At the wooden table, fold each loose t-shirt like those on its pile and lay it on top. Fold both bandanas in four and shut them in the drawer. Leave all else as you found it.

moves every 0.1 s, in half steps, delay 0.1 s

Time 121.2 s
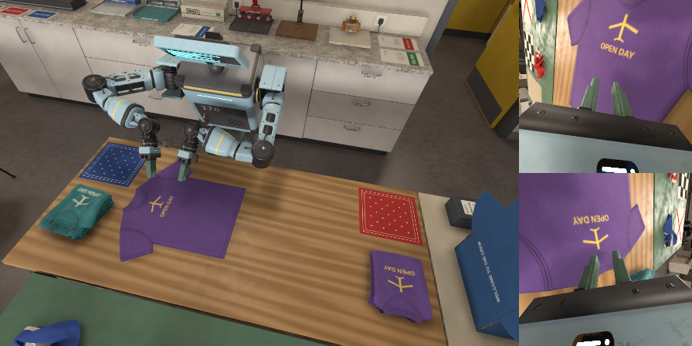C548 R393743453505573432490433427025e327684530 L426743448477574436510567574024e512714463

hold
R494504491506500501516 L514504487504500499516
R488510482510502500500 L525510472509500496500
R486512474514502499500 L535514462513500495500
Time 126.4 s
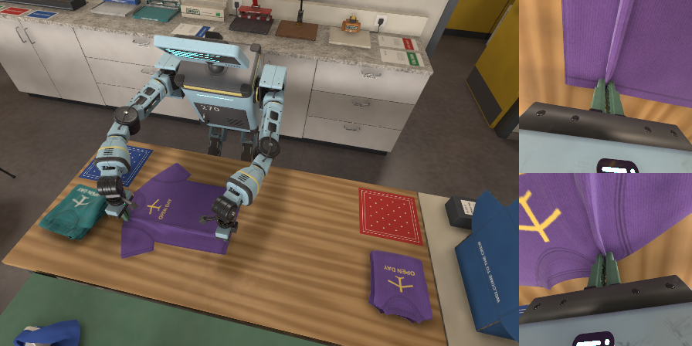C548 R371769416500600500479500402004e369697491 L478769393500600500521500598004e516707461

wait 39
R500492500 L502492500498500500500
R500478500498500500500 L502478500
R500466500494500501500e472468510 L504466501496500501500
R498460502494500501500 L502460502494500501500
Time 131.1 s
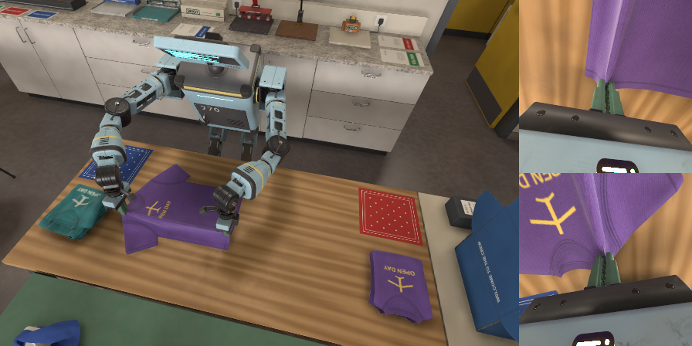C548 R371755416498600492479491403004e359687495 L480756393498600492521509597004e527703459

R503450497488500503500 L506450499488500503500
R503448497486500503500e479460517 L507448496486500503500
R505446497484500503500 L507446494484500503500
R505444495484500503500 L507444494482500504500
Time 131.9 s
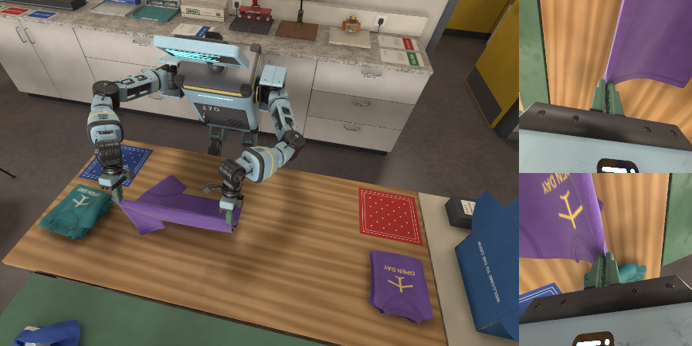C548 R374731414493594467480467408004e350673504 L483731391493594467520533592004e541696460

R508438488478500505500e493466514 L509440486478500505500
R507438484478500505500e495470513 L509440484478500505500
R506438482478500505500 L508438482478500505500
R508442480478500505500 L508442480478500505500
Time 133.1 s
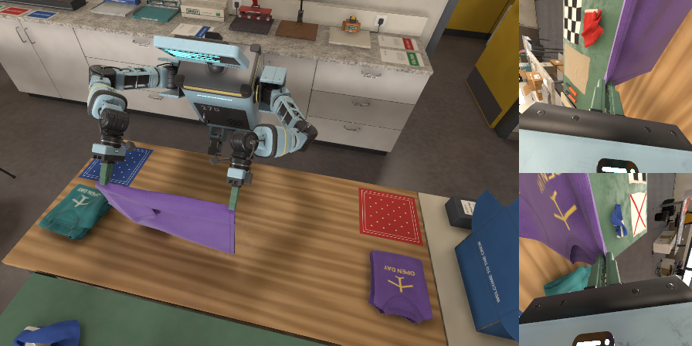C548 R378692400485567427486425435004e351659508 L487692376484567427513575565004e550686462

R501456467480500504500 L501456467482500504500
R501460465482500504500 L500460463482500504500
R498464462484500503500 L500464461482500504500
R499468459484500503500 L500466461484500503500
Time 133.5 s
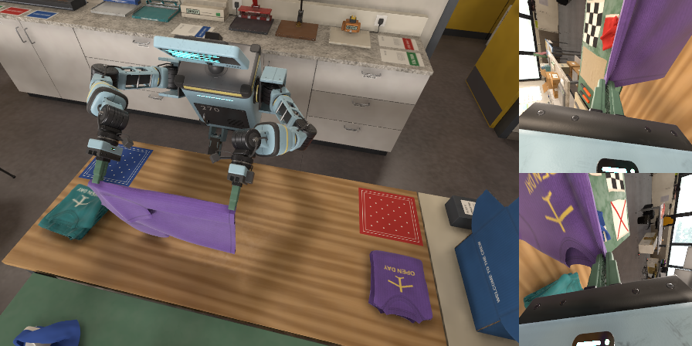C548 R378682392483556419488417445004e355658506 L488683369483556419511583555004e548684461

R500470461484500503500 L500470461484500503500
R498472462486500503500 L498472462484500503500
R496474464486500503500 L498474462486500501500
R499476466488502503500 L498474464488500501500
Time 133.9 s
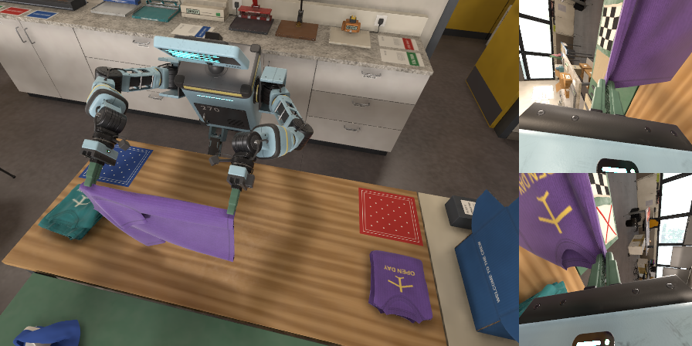C548 R378676383482547413490411454004e360659502 L487676360481547413510589545004e543683460

R497478468488502503500 L499478467490498502500
R500478469489500504500 L498480472491498504500
R498482474490500502500 L498482474490500502500
R499484478492500502500 L499484478490500502500
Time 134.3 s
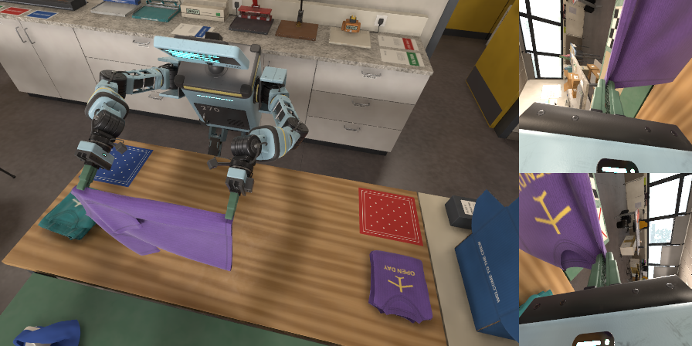C548 R378672376481539410492408461004e365660498 L487672353481540410508592539004e539681459

R497490486 L501490485494500501500
hold
hold
hold
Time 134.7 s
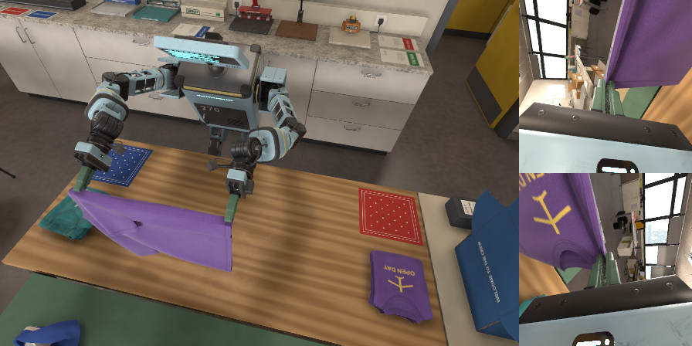C548 R378670374481538409492407463004e366661497 L487670351481538409508593537004e537681459

hold
hold
hold
R498500498
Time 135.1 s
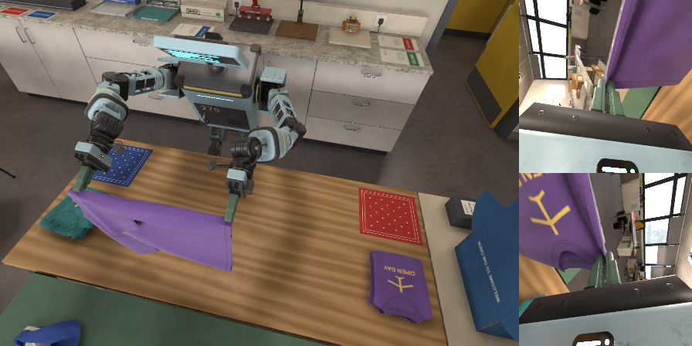C548 R378670374481538409492407463004e366661497 L487671351481538409508593537004e537681459

hold
R500500500
hold
hold
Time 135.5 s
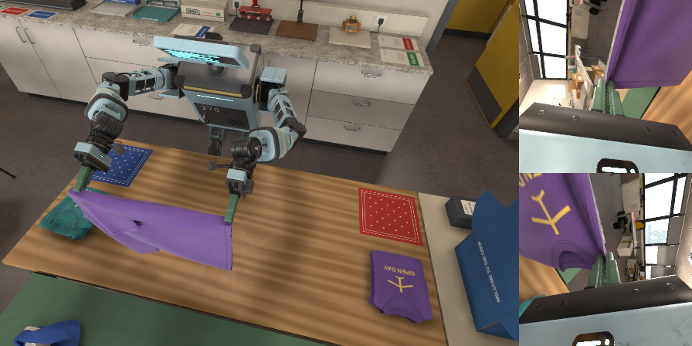C548 R378670374481538409492407463004e366661497 L487671351481538409508593537004e537681459

hold
hold
hold
hold
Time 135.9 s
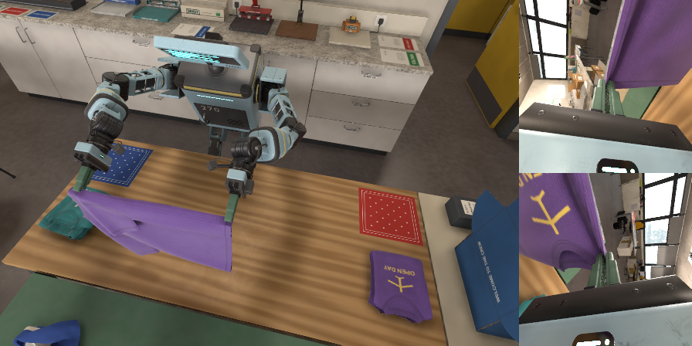C548 R378670374481538409492407463004e366661497 L487671351481538409508593537004e537681459

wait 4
R500512502e497496503 L500512502
R501526506502500500500 L501526506502500500500
R502532510504500499500 L504532509504500499500
R503532514506500499500 L505532515506500499500
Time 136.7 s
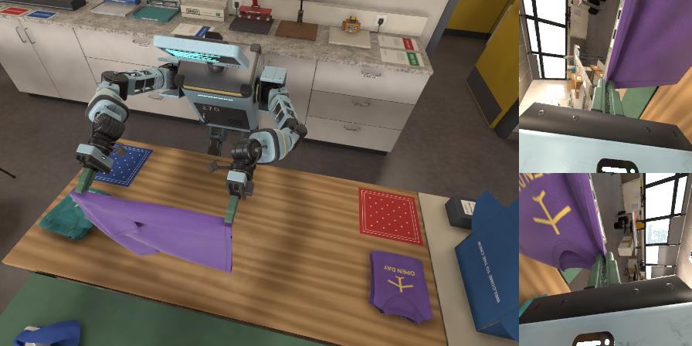C548 R378675376481539410492408462004e365661498 L487675353481539410508592538004e540683459

R504528520506500499500 L505528522506500499500e526510505
R504528526506500499500 L506530525506498499500e528510506
R505528532506500499500 L507528531508498498500
R508528535508500498500 L508528535508500498500
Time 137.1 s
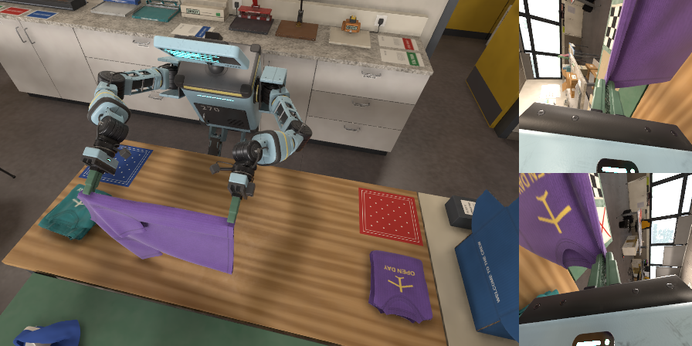C548 R379681381482543412491410458004e360661501 L488682358482544412509590543004e545686461

R508530539510500498500 L508528539508502498500
R509528543510500498500 L511530543510500498500
R510530545510500498500e478492519 L512530545510500498500
R510534547510500498500 L510534545510500498500
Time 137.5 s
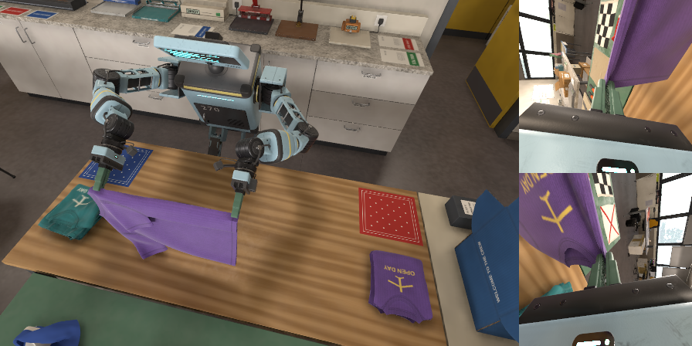C548 R381688390483550415490413451004e354661505 L490688368482549415510587548004e553689463

R508538547508500500500 L510540547510500498500
R510542545508500500500 L510540547510500498500
R510544547510500498500 L512542546510500498500
R511544549510502498500 L512544546508500498500
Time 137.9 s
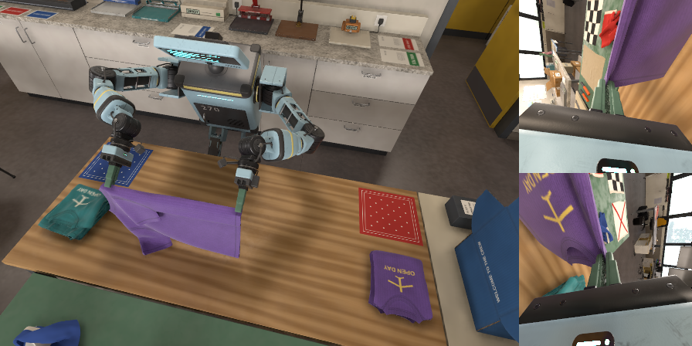C548 R383697401483555419489417446004e349662509 L493697378483556419511583554004e560693466

R511546549510500498500e483500516 L511548549510500498500
R511548549510500498500 L511548551510500498500
R509546551510500498500 L511548551509500496500e530508518
R509548551510500498500 L511548551510500498500
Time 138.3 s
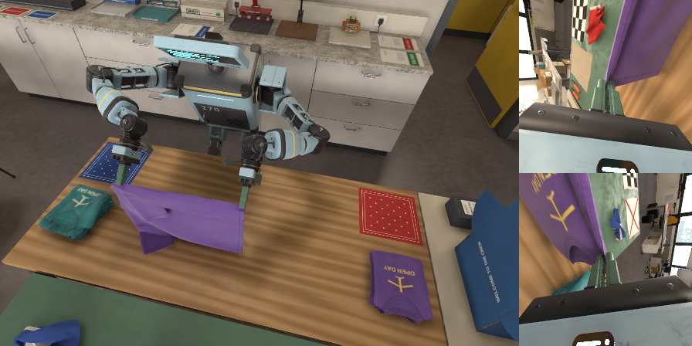C548 R386707412484561423487421440004e344663512 L495707389484561422513579560004e567696470

R511548553510500498500 L511548553510500498500
R511550553510500498500 L511548553510500498500
R511550551510500498500 L511548551510500498500
R510546547510500498500 L510546547510500498500
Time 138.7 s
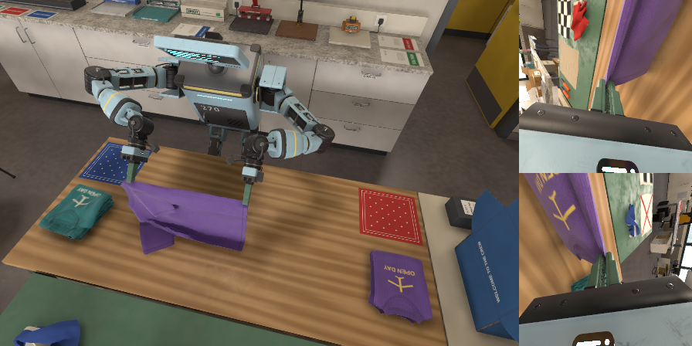C548 R388718424485567427486426435004e341666515 L497718401484567427514575565004e573700474

R506528529 L508530529
hold
hold
hold
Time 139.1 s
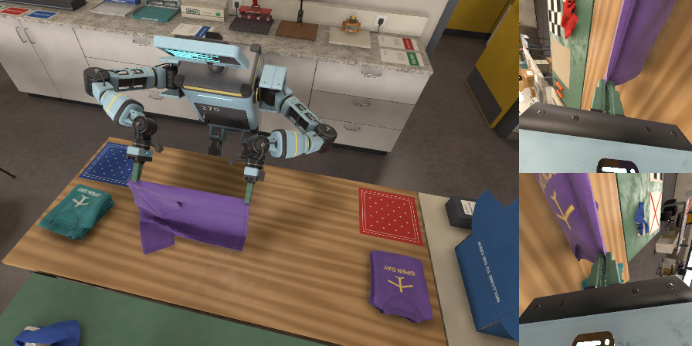C548 R389722428486569429486427433004e339667516 L498722405485568429514573567004e575701476

R500500500
hold
L500498500
hold
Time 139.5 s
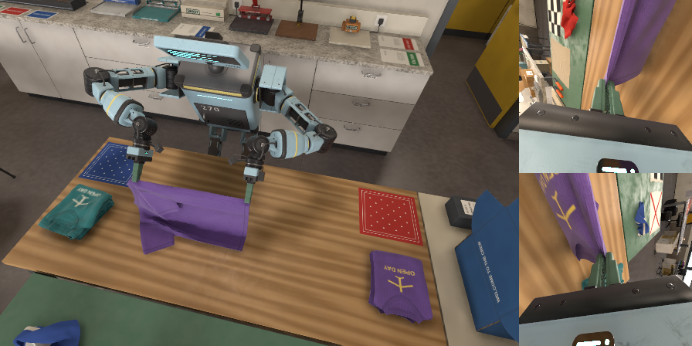C548 R389722428486569429486427433004e340667516 L498722405485568429514573567004e575701476

hold
hold
hold
hold
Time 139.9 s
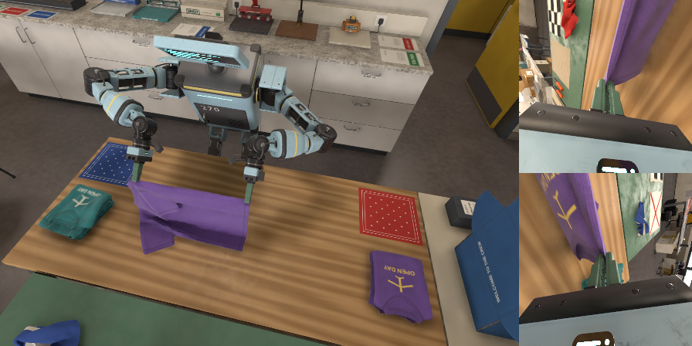C548 R389722428486569429486427433004e340667516 L498722405485568429514573567004e575701476

hold
hold
L500500500
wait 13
R499504504 L501504504502500500500
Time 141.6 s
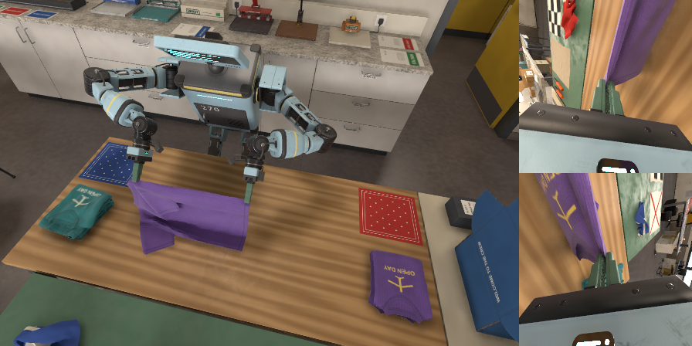C548 R389722428486569429486427433004e340667516 L498722405485568429514573567004e575701476

R503522522504502501500 L505522522506500499500
R509542541508502500500e495506503 L509540541508500498500
R513550548510500498500e495510503 L511548549508500498500
R511548549508500498500e489516506 L513550548507500496500
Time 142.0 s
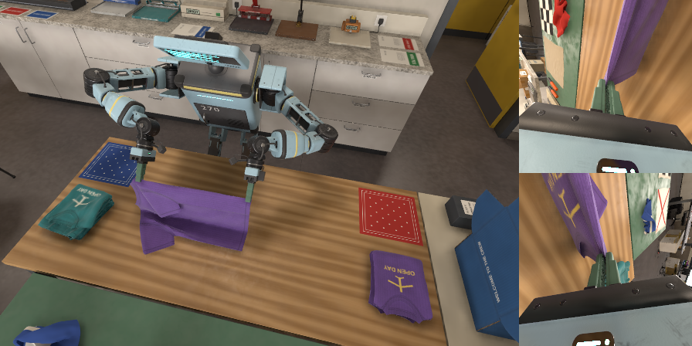C548 R391729435485572432485431430004e339669516 L500729412485572432515569570004e578703478

R509550549508500498500e493518504 L510550547508500498500
R510548547508500498500e491516504 L510550547508500498500
R510548545508500498500e494518501 L510548547508500498500
R509548543508500498500e498518498 L510546545508500498500
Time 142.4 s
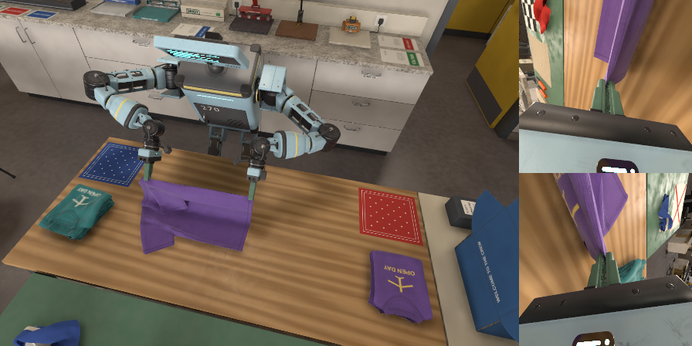C548 R393740446486576436484435426004e337673517 L502740423486576436516565574004e582705483

R509546543508500498500 L509544543508500498500
R509542541508500498500 L509542541508500498500
R507542540508500498500 L508542539508500498500
R506540538508500498500 L508540537508500498500
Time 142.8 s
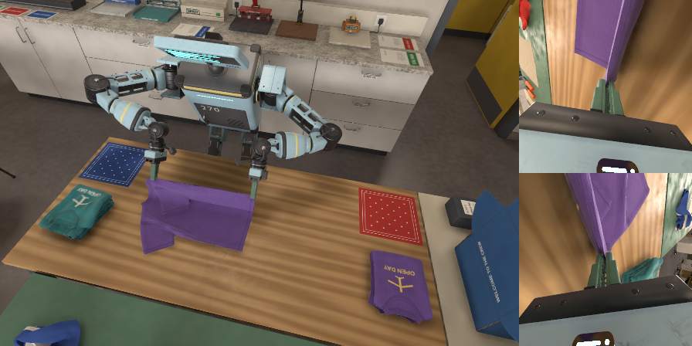C548 R395749455488579441484439422004e336678517 L504749432487579441517561578004e585708487

R508538537506500499500 L508538535506500499500
R508536535506500499500 L508536535506500499500e506502511
R507534533506500499500 L507534533506500499500
R506532529506500501500 L506530529506500499500
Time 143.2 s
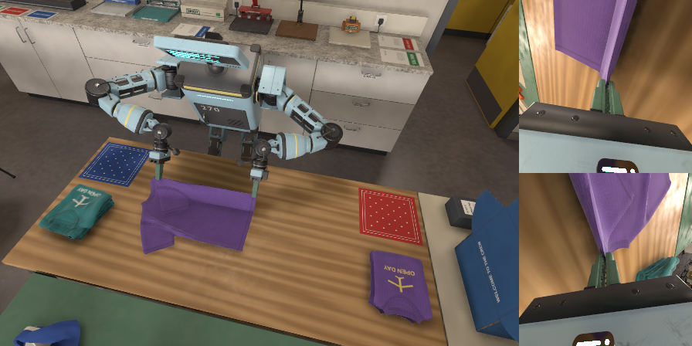C548 R396757463489582444483443420004e335682517 L505757440488582444517557580004e587709489

R506530529506500501500 L508530529506500499500
R506526527504500499500 L508528527506500499500
R505526523504500499500e503510495 L505524523
R502522520504500499500 L502522520504500499500
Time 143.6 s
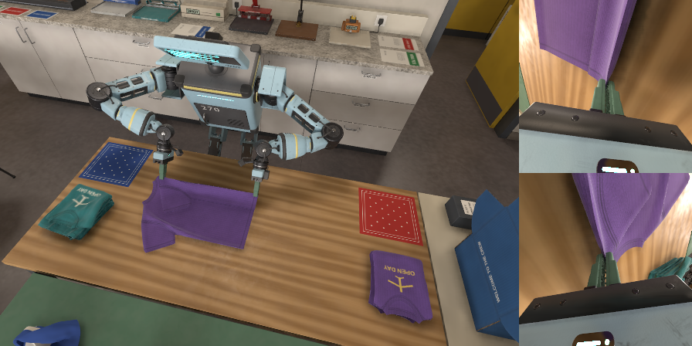C548 R398764469489584447483446418004e336685516 L507763446488584447517554582004e588711492

R503512512 L503514512
hold
L500500502
hold
hold
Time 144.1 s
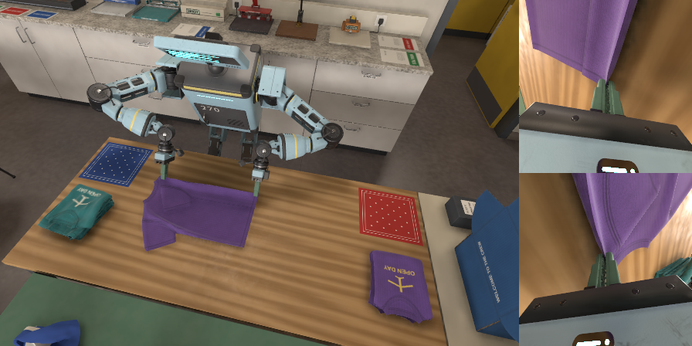C548 R398765470489585448483447417004e336686516 L507765447489585448518553583004e588711492

hold
R502502508502500500500 L501502506502500498500
R503504516506500499500 L503504514503500497500
R502506520508500498500 L504504520506500499500
R504504520506500499500 L507506521508498498500
R504504520506502499500 L506506519508498498500
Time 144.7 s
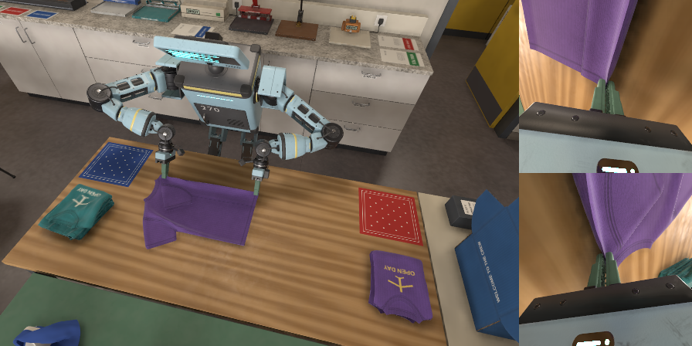C548 R399766474490587451482450415004e336687516 L508766451490586451518550585004e589711493

R503504516506502499500 L503504516506500499500
R502504510 L502502510
hold
hold
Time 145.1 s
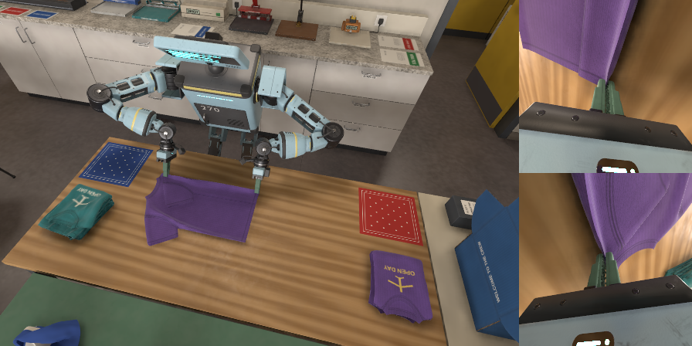C548 R399767477490588454481453414004e336687516 L508767453490588454518547586004e589711493

hold
R500498500502500500520 L500498500502500500520
R500496500
R500496500502500500500 L500496500502500500500
R500496502502498500500 L500496502504500499500
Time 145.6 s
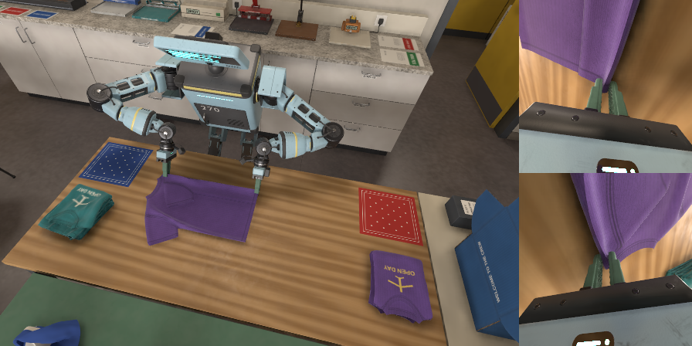C548 R399766477490589455481454413024e335686516 L508766454491589455518546587024e589711493

R502498508506500499500 L502498508506500499500
R503500516512500497500 L503500514510500498500
R504500520516500497500 L504500520516500497500
R505502522518500496500 L505500522518500496500
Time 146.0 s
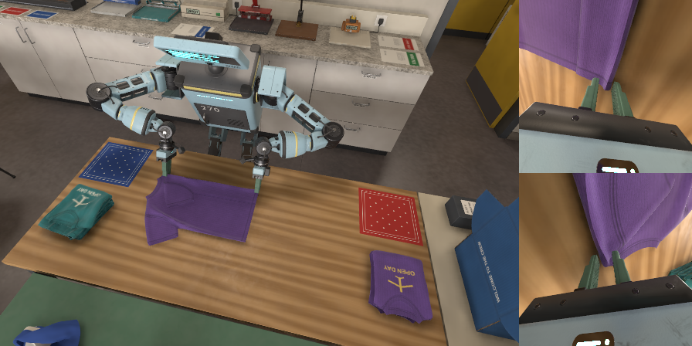C548 R400766479492592460481460410024e335685517 L509766456492591460519540590024e589710492

R505502523520500496500e500484500 L506500525520500496500
R506498525522500495500 L506500527522500495500
R503488524522500495500 L507490523522500495500
R499480516520500496500 L507480515520500496500
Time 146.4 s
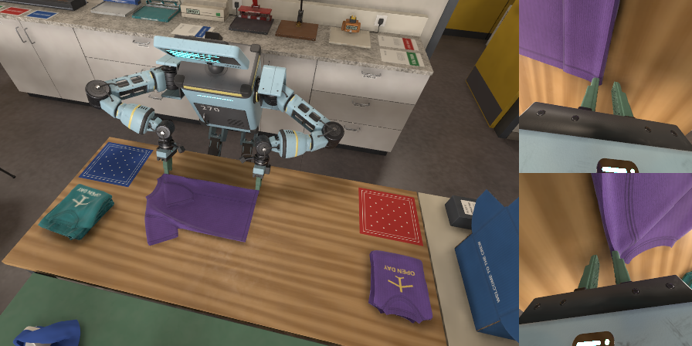C548 R401766484495597475480474405024e335682518 L510766461495597475520526595024e588709491

R495470503514500497500 L506470501514500497500
R490464490508500498500 L503464487508500498500
R488462484506500499500 L502462479506500499500
R490462482504500499500 L501464477e495480487
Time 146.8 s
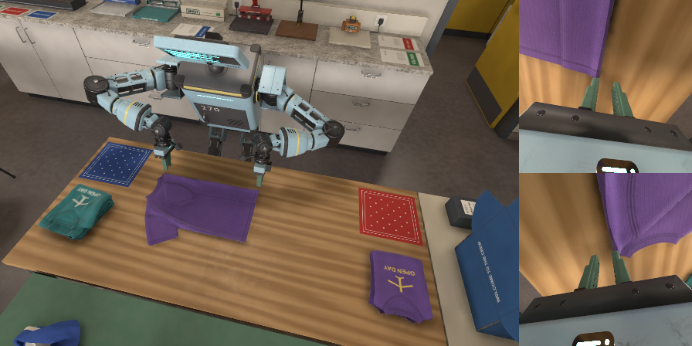C548 R399759484497599484479483404024e334677520 L511758461497599484520517597024e587706489

R490466482 L502466479502500500500
R490470482502500502500 L502468481502500500500
R492474483e502482502 L501474484
R495478487502500500500e504482501 L501480485502500500500
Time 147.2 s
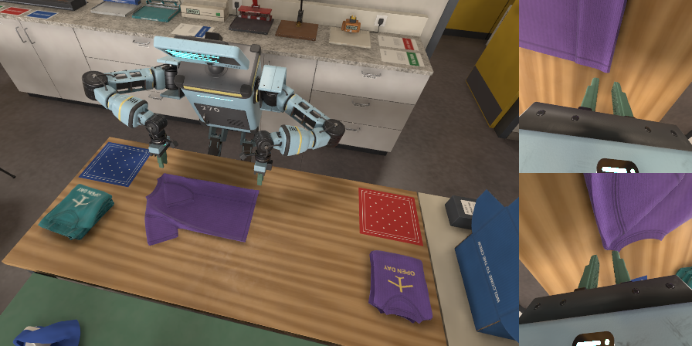C548 R397751480497599486480485403024e333674522 L511751456497599486520515597024e586703487

L500488492
hold
R500500500
hold
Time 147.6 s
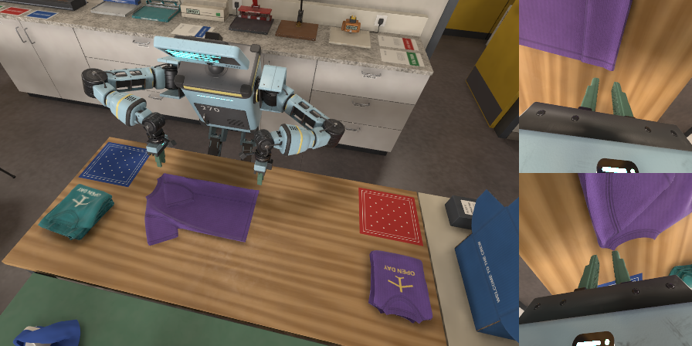C548 R397749479497599486479486403024e334672522 L512749455497599486520514597024e586702486

hold
hold
L500502500
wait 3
B503502500
B510508500
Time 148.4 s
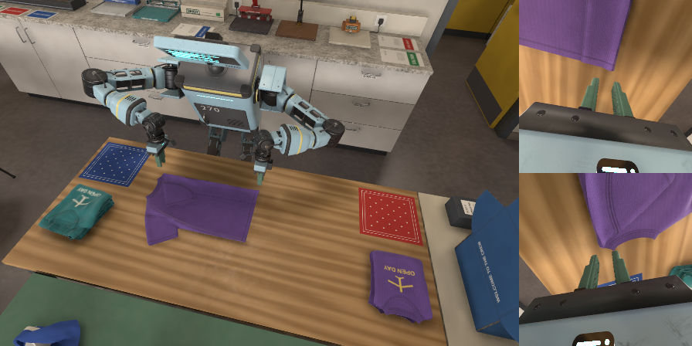C548 R397749479497599486479486403024e334672521 L512749454497599486520514597024e586702486

L502502498 B520516500
B530523501
B535528501
B536529500
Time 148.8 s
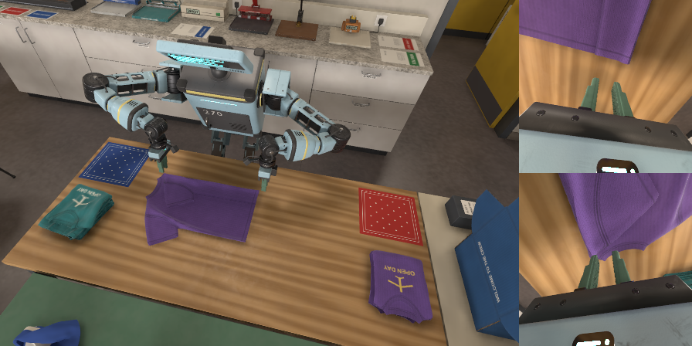C548 R404749465497599486480486403024e340672508 L519749441497599486520514597024e593702473

B533527500
B527522501
B518515501
B508506500
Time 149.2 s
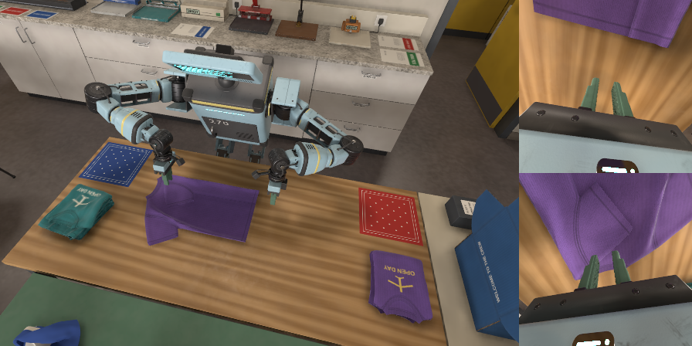C548 R411749450497599487480486403024e348672493 L526750426497599487520514597024e600702459

hold
hold
R498500502
hold
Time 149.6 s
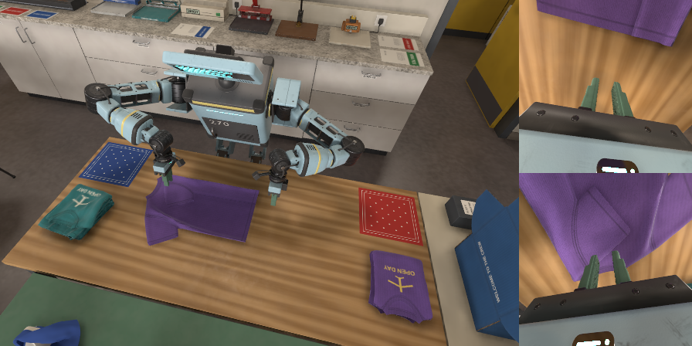C548 R411749451497599486480486403024e348672494 L526749427497599486520514597024e600702459

hold
hold
hold
R500504482502494500512 L490504490502500500505
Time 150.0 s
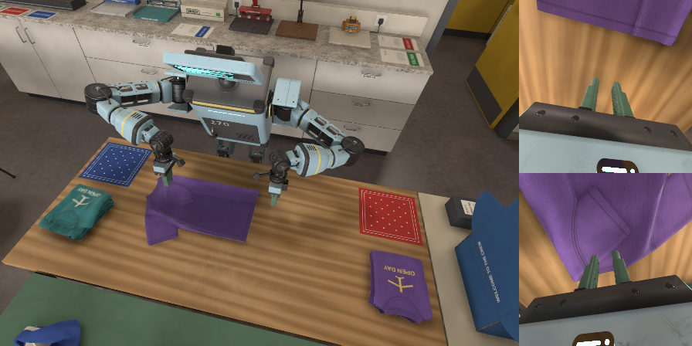C548 R411749451497599486480486403024e348672493 L526749427497599486520514597024e600702459

R500508461502488500500 L479508478
R497512447504486501500 L471512467504500499500
R497514439504482501500 L468514464504500499500
R498514433504480501500 L465514460504500499500
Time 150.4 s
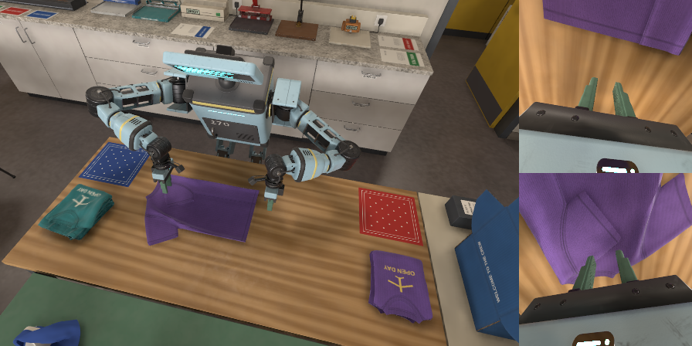C548 R411752440498599489491489401036e351674488 L520752420498599489520511597029e593705452

R499514427504478501500e529508463 L460516457504500499500
R497518421504476499500e536508458 L457516452504500499500
R497518417506476499500 L455518450506502499500
R497518417506476501500 L455518450506500499500
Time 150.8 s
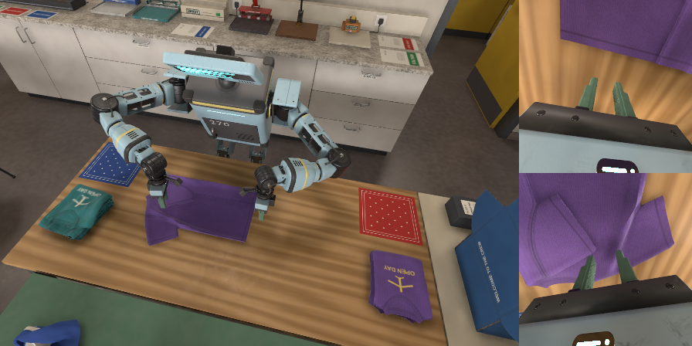C548 R410755423500600493508493401036e359677479 L511756410499600493521507598029e582708444

R497518419504476501500 L455516452504500499500
R497518421504476501500 L457516454504500499500
R498516425504476501500 L458516456504500499500
R498514431504478501500 L463516459504500499500
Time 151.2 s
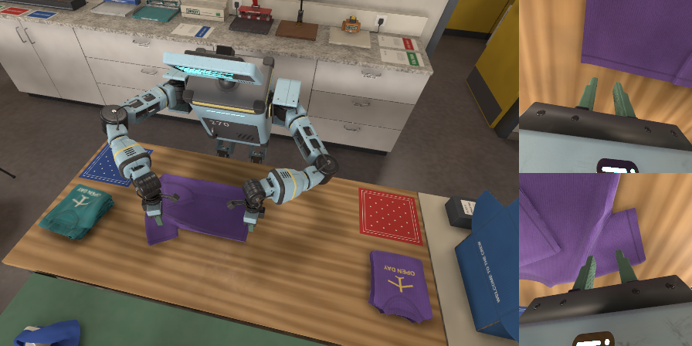C548 R409759405500600498527498404036e370684469 L501759400500600498520502598029e569710438

R497512437502482502500e558518465 L465514462
R497512446502484500500 L471510467502500500500
R499510455502486500500 L476508474502500500500
R499508476 L487506486
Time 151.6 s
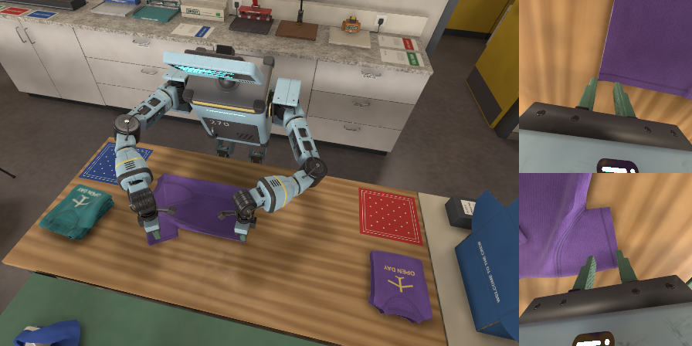C548 R409762393501600500539500408036e382689463 L495762392500600500521500598029e558710435

hold
hold
hold
hold
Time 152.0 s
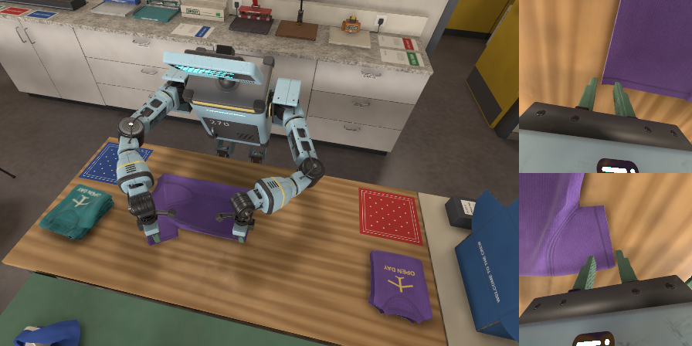C548 R409762392500600500539500408036e383689462 L494762392500600500521500598029e558710435

hold
R498508502 L499508506
R499516506500502500500 L496516511
R499524506 L496524511
R499526504500502500500 L496526509
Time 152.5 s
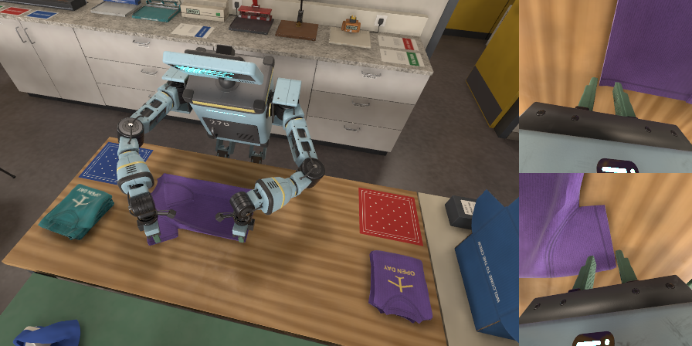C548 R409765393500600500538500408036e383691463 L494764393500600500521500598029e558712436

R498526502 L497526505
R500520500 L498522502
R500512500 Le502498500
L500504500
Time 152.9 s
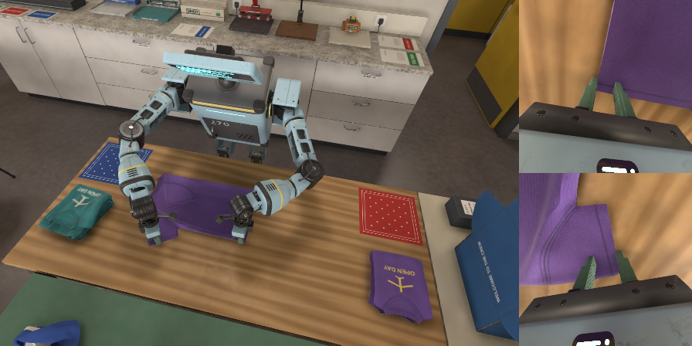C548 R408769393500600500538500407036e383693463 L493770394500600500521500598029e558713436

hold
hold
R500504502500500500490 L500502500502500500490
R500504502500500500490 L500502500502500500490
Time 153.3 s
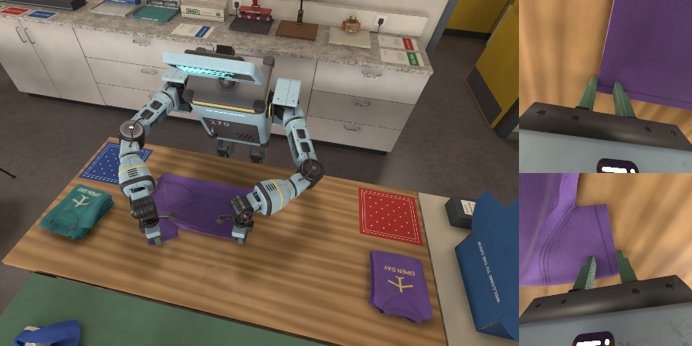C548 R409769393500600500538499407034e382693463 L494770394501600500521500598025e558713436

R500504500500500500490 L500504498500500500490
R500504500500500502490 L502504498498500500491
R500504500500500502490 L502504498500500500492
R500504500502500500492 L502504500500500500495
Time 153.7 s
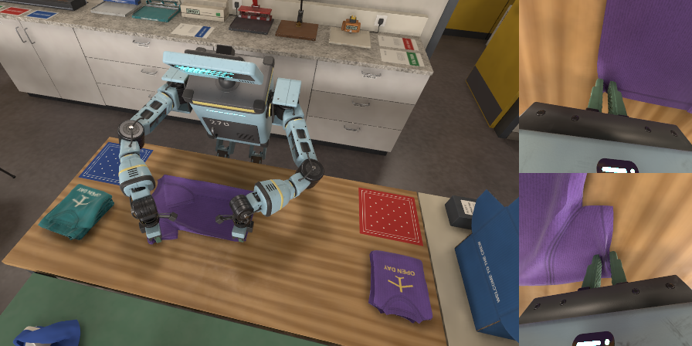C548 R409769393500600499538500407014e383693463 L494770394500600500521500598006e558713436

R500504500502500500493
R500504500500500500500
hold
hold
